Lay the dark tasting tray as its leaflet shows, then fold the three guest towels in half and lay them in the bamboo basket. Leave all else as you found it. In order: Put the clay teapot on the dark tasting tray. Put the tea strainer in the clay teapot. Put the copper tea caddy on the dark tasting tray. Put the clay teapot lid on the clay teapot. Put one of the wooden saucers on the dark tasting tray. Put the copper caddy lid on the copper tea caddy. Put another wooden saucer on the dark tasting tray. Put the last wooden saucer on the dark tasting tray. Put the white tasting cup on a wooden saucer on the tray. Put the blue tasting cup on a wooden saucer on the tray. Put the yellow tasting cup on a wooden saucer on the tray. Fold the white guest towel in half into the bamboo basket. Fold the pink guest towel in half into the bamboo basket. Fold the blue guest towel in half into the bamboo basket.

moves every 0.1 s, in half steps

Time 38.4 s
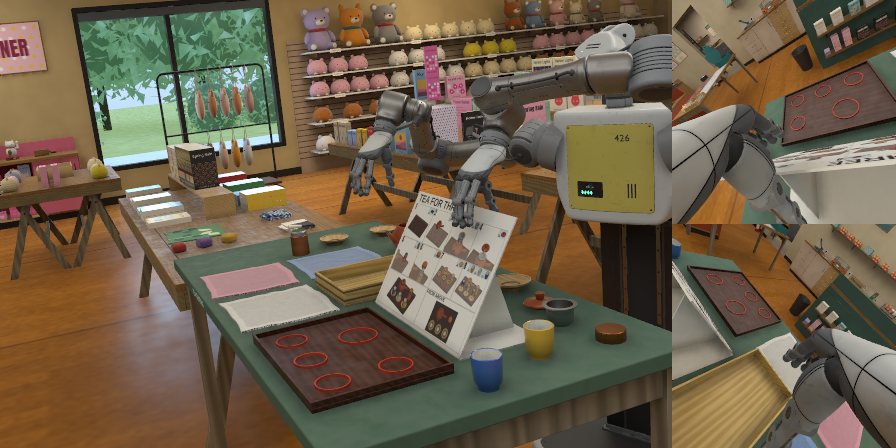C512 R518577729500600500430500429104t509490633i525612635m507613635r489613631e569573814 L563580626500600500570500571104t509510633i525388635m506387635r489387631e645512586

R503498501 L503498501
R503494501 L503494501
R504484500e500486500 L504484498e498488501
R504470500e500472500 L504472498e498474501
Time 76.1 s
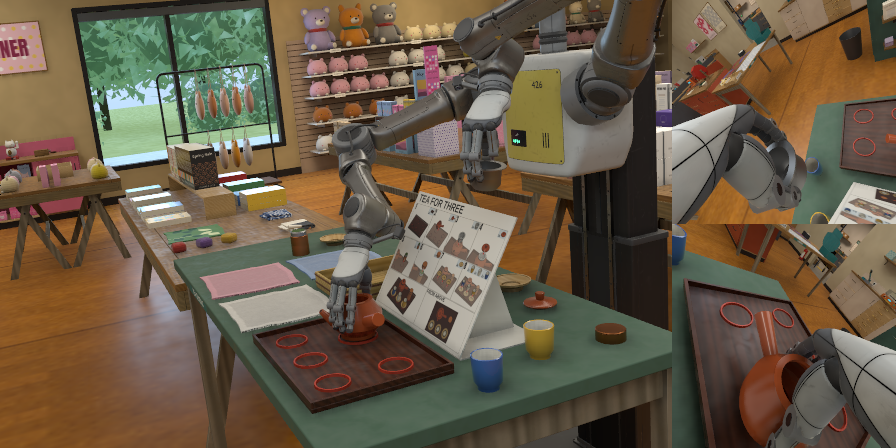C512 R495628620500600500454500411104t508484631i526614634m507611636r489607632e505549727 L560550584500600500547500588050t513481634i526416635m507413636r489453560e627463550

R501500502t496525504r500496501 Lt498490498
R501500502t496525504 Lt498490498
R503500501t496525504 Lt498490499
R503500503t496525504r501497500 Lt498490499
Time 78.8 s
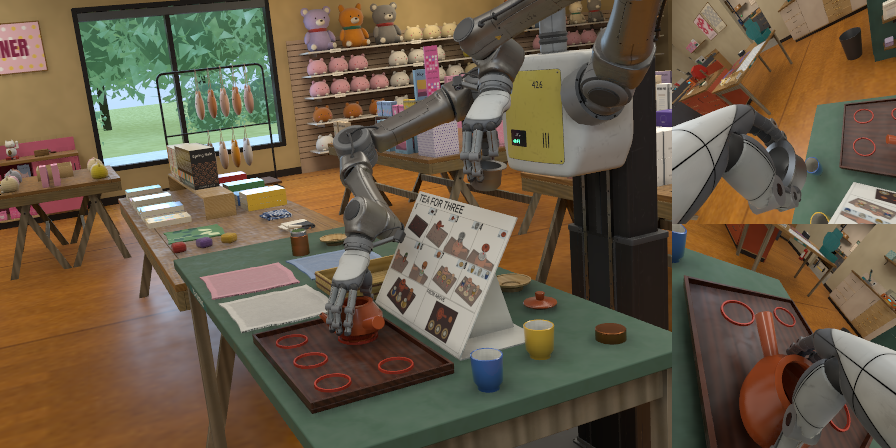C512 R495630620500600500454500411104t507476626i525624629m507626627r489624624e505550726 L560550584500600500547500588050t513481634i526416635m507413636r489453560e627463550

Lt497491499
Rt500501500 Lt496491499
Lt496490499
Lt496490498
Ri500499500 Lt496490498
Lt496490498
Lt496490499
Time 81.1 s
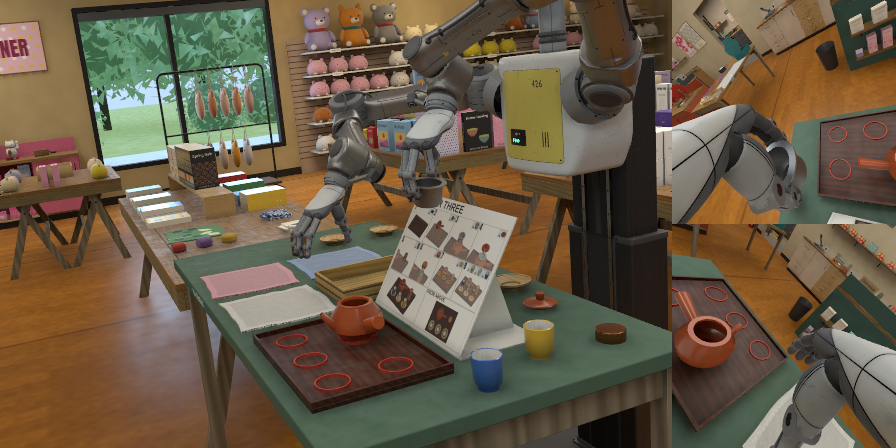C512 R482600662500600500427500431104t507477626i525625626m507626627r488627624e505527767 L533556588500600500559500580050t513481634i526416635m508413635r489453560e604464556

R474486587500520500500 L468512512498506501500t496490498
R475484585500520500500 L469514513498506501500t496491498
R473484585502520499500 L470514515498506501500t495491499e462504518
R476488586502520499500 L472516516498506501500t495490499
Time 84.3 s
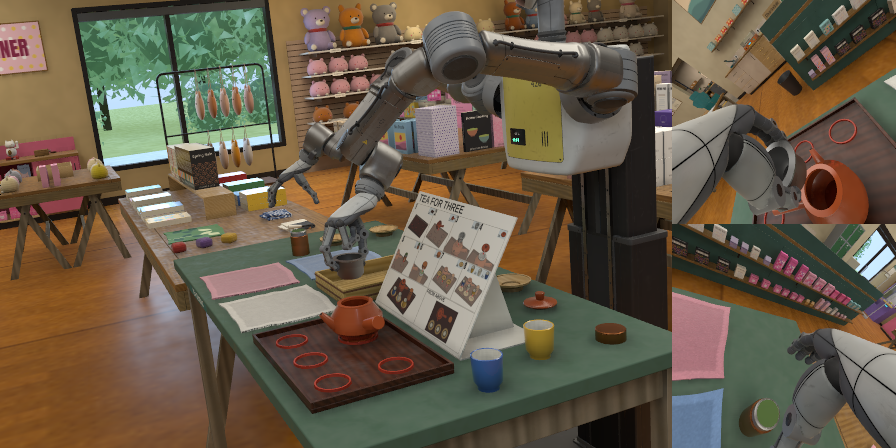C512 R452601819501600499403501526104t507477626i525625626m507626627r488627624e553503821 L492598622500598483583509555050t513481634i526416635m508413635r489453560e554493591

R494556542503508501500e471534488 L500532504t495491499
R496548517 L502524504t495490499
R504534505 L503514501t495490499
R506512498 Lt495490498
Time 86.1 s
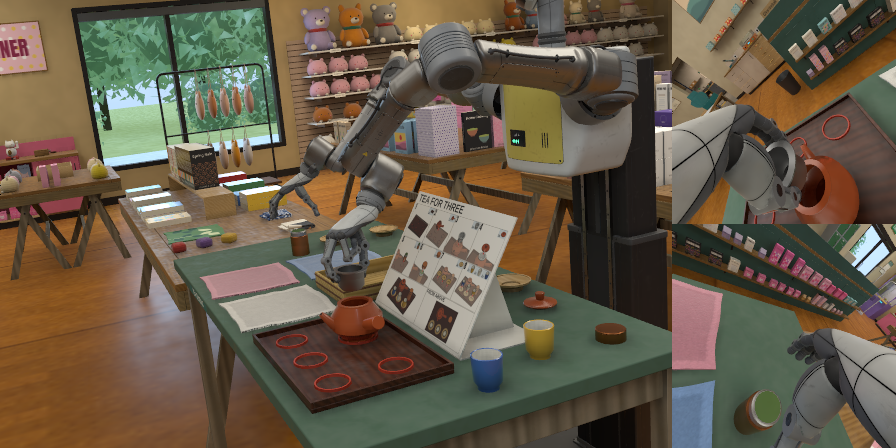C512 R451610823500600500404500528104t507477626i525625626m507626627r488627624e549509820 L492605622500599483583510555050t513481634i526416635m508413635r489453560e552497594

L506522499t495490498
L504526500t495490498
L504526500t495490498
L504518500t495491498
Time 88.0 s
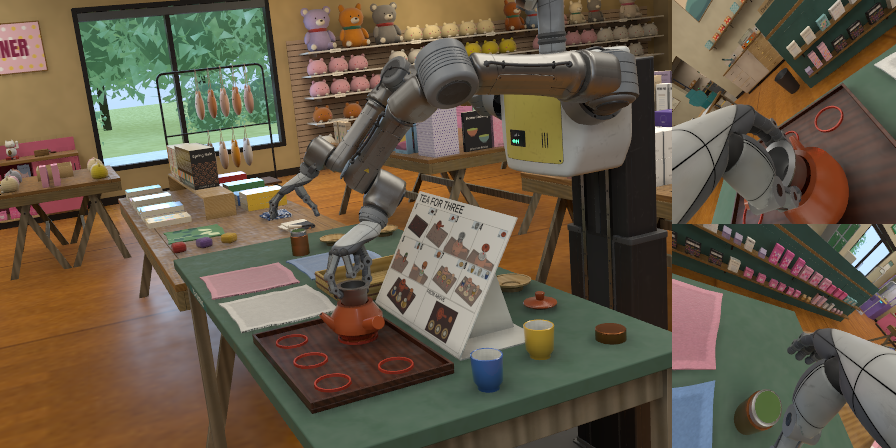C512 R451611823500600500404500528104t507477626i525625626m507626627r488627624e549509820 L493614623500598483583510555050t513481634i526416635m508413635r489453560e550504595

L504502498t495491499
L504502498t495490499
L504504498t495490499
Lt495490498
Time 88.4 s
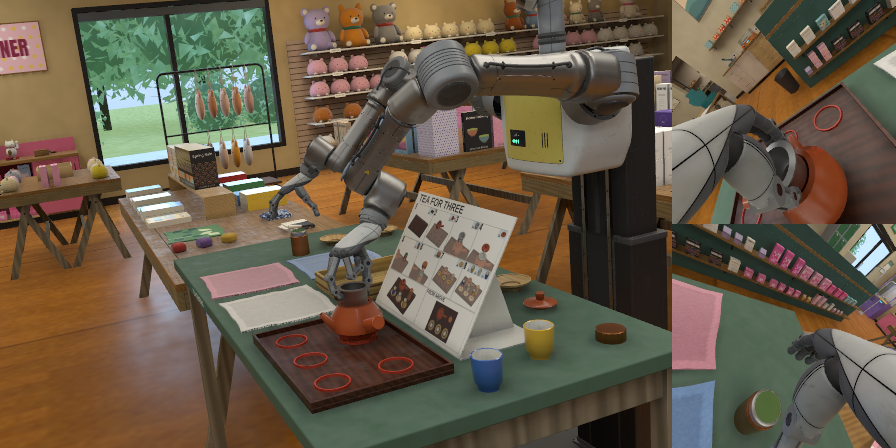C512 R451611823500600500404500528104t507477626i525625626m507626627r488627624e549509820 L493614623500599483583510555050t513481634i526416635m508413635r489453560e550505595

L504504498t495490498
L502504499t495490498
L502502499t495490498
L502502499t495491499
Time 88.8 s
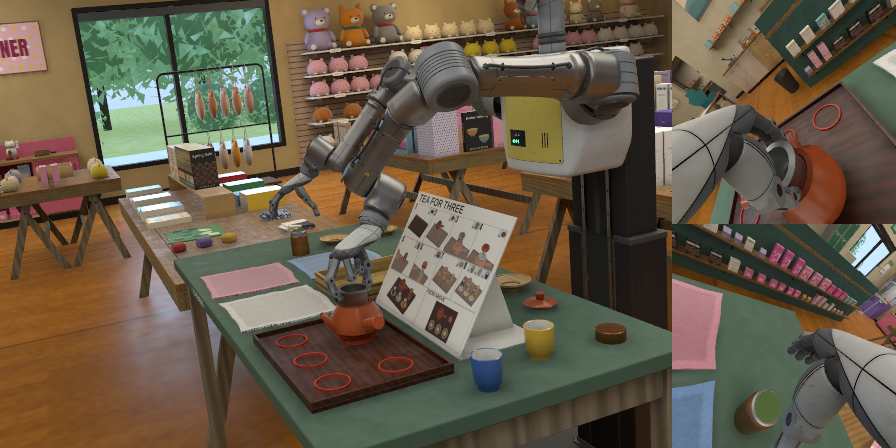C512 R451611823500600500404500528104t507477626i525625626m507626627r488627624e549509820 L493615623500599483583509555050t513481634i526416635m508413635r489453560e550505595

L504504498t495491499
L504506498t495491499
L504508498t495491499
L502498499t495491499
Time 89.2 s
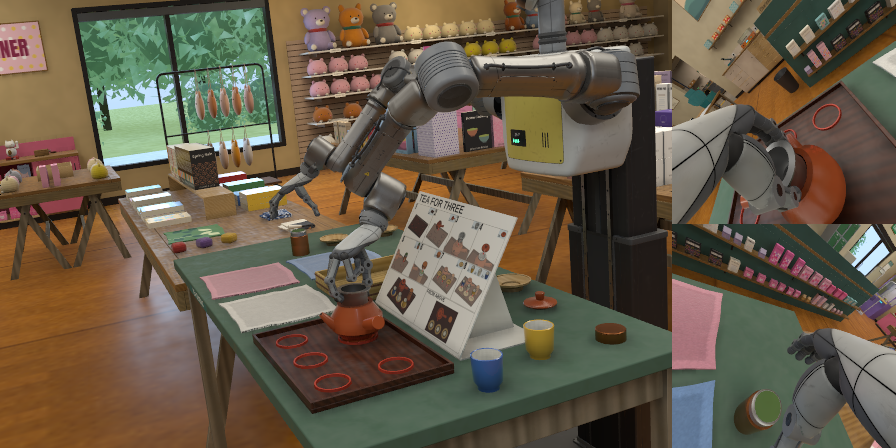C512 R451611823500600500404500528104t507477626i525625626m507626627r488627624e549509820 L493615623501599483583509555050t513481634i526416635m508413635r489453560e550506595

Lt495491499
Lt495490498
Lt495490498
Lt495491498
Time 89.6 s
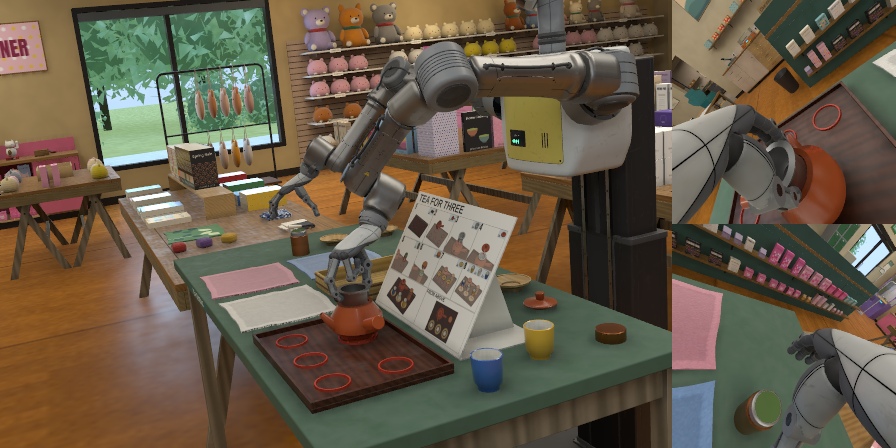C512 R451611823500600500404500528104t507477626i525625626m507626627r488627624e549509820 L493615623500599483583509555050t513481634i526417635m508413635r489453560e550505595

Lt495490498
L504500498t497495500i500501500m500503500
Lt500500501i500500501m500500501
Lt500501500i500499500m500499500
hold
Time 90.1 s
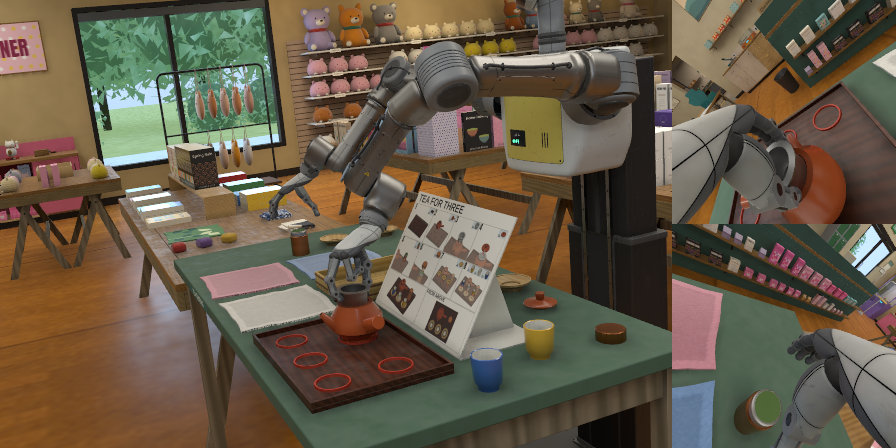C512 R451611823500600500404500528104t507477626i525625626m507626627r488627624e549509820 L493615623500599483583509555052t513482634i526415636m508412636r489453560e550505595

L504500498t500501499i500500499m500499499
Lt500502500i500499500
Lt499506500i500494500m500495500
Lt498512500i500491500m499492500r500502505
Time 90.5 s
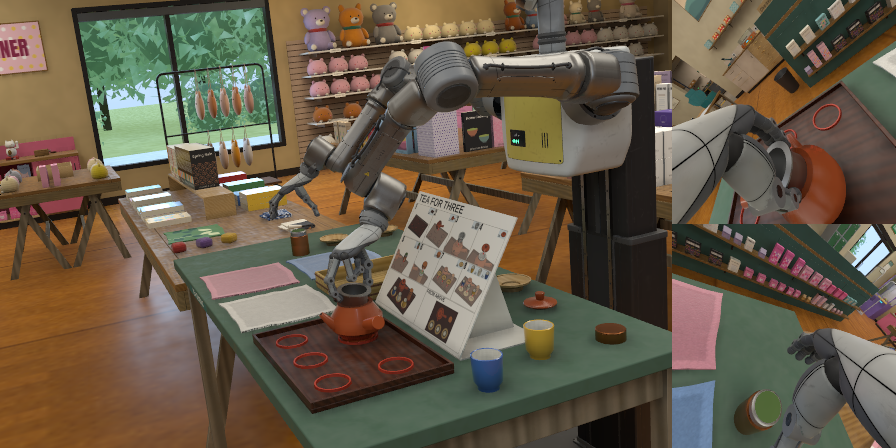C512 R451611823500600500404500528104t507477626i525625626m507626627r488627624e549509820 L493615623500599483583509555056t513483634i526413635m508410635r489453560e550505595

Lt497516500i500489500m499490500
Li500489500m499489500r500501506
Lt498510500i500489500m500489500r500501506
Lm500493500r500501505
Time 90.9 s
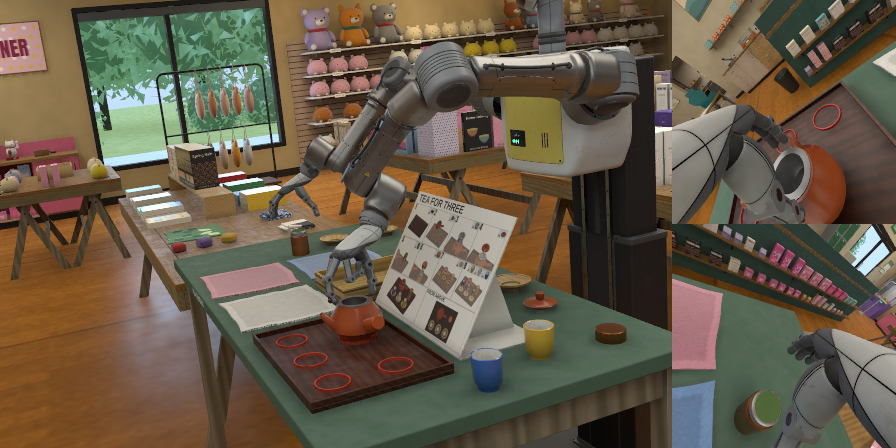C512 R451611823500600500404500528104t507477626i525625626m507626627r488627624e549509820 L493615623500599483583509555086t510500634i526399635m507396635r489455567e550506595

Lm500498500r500502504
Lm500501500r500501502
Lm500502500
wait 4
L503498497
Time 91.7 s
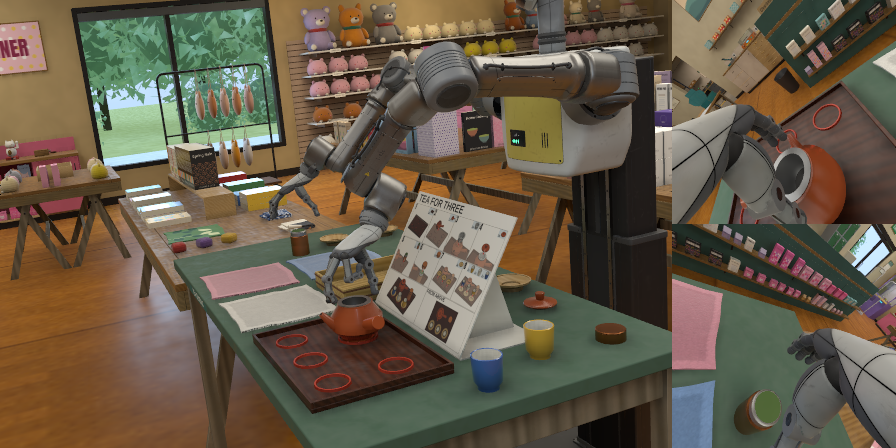C512 R451611823500600500404500528104t507477626i525625626m507626627r488627624e549509820 L493615623500598483583510555092t510503634i526395635m507395635r489457571e550506595

hold
hold
hold
R504502498t500503501i500499502m500497503r500495503 L504476498506500499500t501496500i500504500m500504500
R504506498t501507503i500495504m500493505r500491505 L503452497513500501500t501493500i500507500m500507500
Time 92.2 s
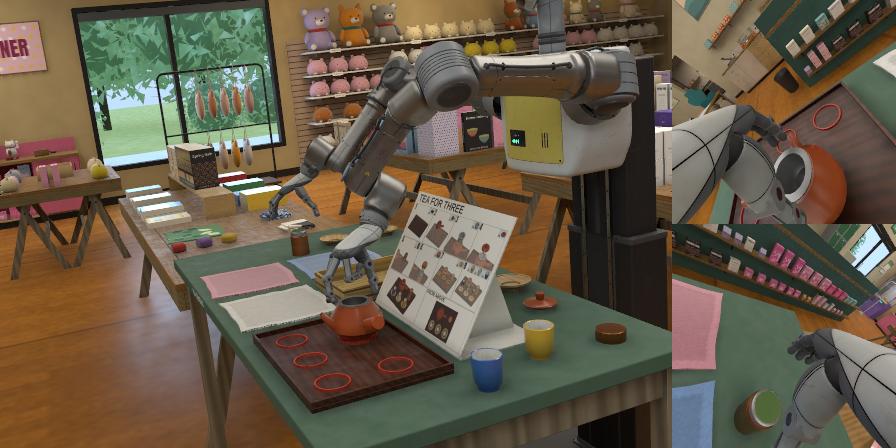C512 R451611823500600500404500528104t507477627i525625627m507625628r488626624e549509820 L493614622500599484583508555090t510502634i526396635m507396635r489457571e550504594

R506508498t501510505i500491506m500490506r500489506 L508430492518500501500t502490500i500510500m500510500
R506510499t501510505i500489506m500489505r500489505 L512418488520498500500t502490500i500511500m500511500
R506512499t501505503i500489505m500489503r500489503 L523418477515496500500t502489500i500511500m500511500
R506514499t500501500i500489503m500489502r500489501 L530424470511494500500t502489500i500511500m500511500
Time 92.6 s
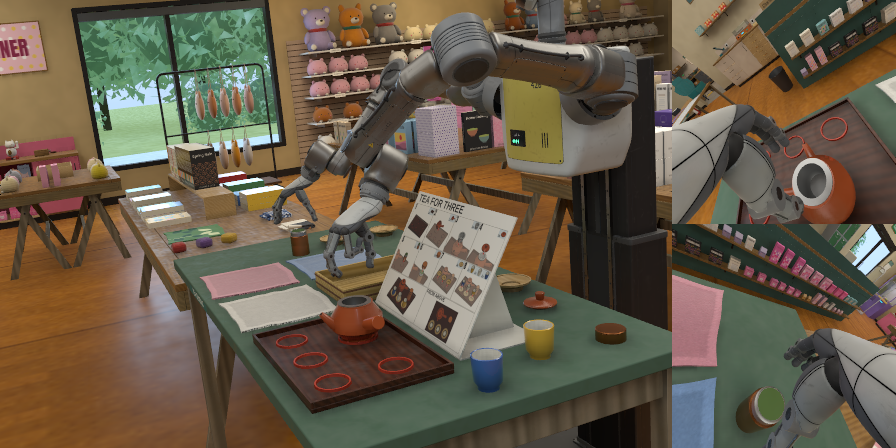C512 R451613823500600500404500528104t508487632i525616633m506614634r488614630e548511820 L495600621500600496583503556068t512492634i526408635m507407635r489457571e558492583

R504514500t500497499i500490502m500490501r500494500 L541434463506492499500t502490500i500505500m500506500
R504512498t500501500m500494500r500494500 L549440457504490498500t500497500i500505500m500505500
R504514498t501504502i500495500m500495500r500496500 L553442456502490499500t500498500i500503500m500504500
R504514498t501508502i500496500 L552444454500490500500t500501500i500501500m500501500
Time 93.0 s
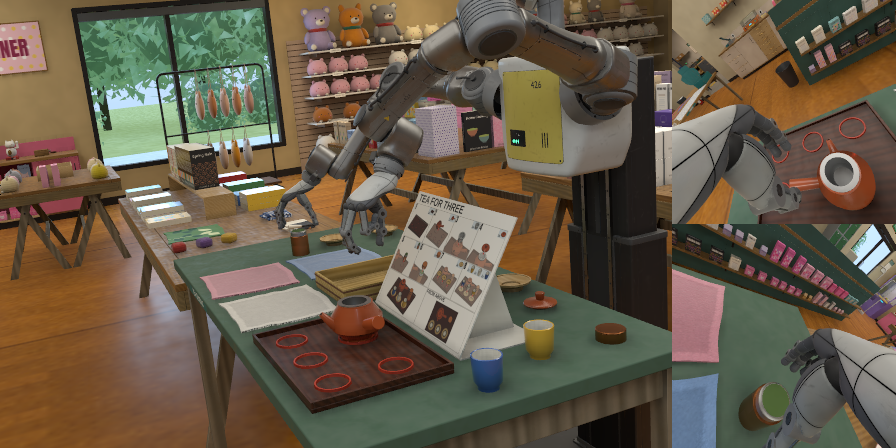C512 R452617823500600500404500528099t509488632i525603636m506602635r488603631e547513820 L505585612499600500578501562049t513482634i526417635m507417635r489457571e569482573

R504512498t501510502 L552444454499490498500t500495500i499503500m500502500r500500499
R504512500 L552444454499490498500t500498500i500501500r500500501e554458473
R504512500t501505500 L552444454499488498500t500498500i500502500r500500501
R504514500t501504500 L552444454499488498500i500499500r500500501
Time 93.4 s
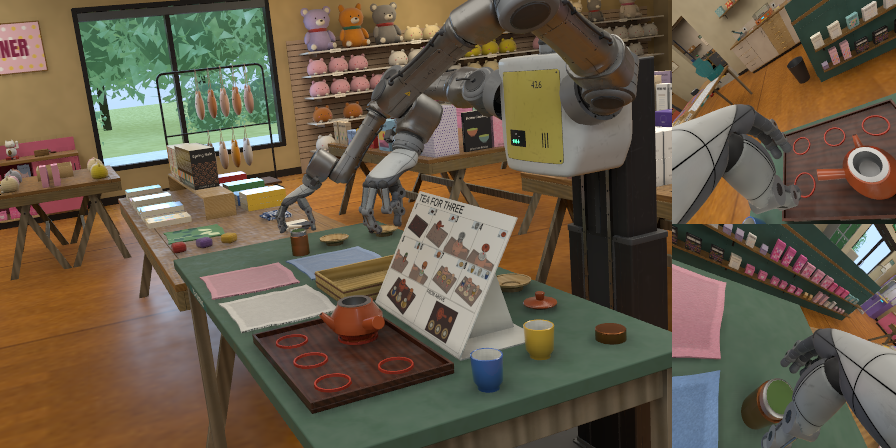C512 R452620823500600500404500528087t510497634i525601636m506601635r488602631e547516820 L514574603499600500574501567045t514480634i526419635m507419635r489457571e582473565

R504514498t500499500 L555446457499488498500i500499500
R503514497t500506501i500496500m500498500 L563450460499488498500i500499500
R504512498t500501500i500499500m501500500 L571458467499486498500
R504512500t500505500i500499500m500499500 L579466475499484498500i500501500
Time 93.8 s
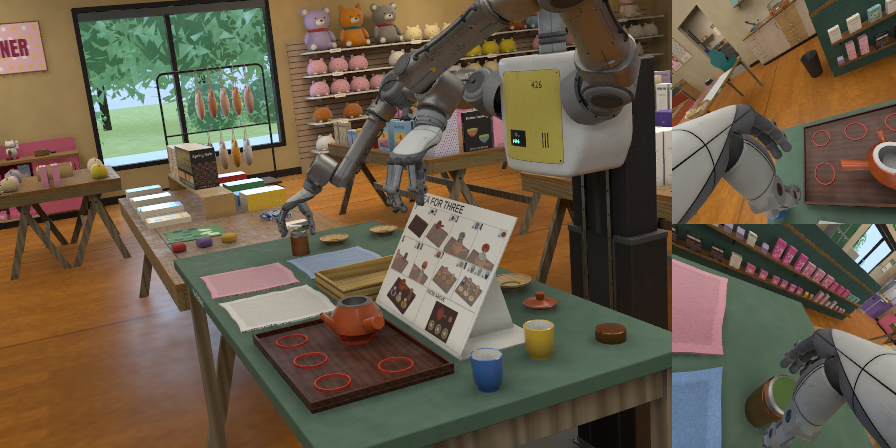C512 R452624823500600500404500528081t511502635i525599636m507600635r488602631e546518820 L528562594499600500567501574045t514480634i526418635m507419635r489457572e597467559

R502514499t500512500i499494500m500497500 L582472482499482498500e553478486
R502514499t500499500i500502500m500501500 L586478487499482498500e550480490
R502514499i500503500 L587480489499482498500e549486488
R504512498t499493499 L584480488499482498500e548490486
